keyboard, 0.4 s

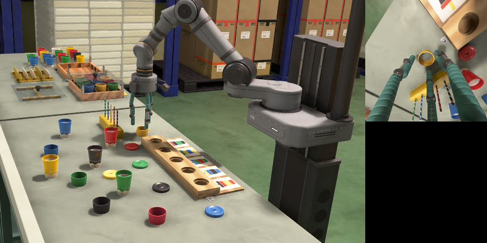R -122 652 1764, 0 100 0, 45 0 -89, 63. Base. Camera 706, 2 34 94, 100 -6 0

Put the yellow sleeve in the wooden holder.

> f3
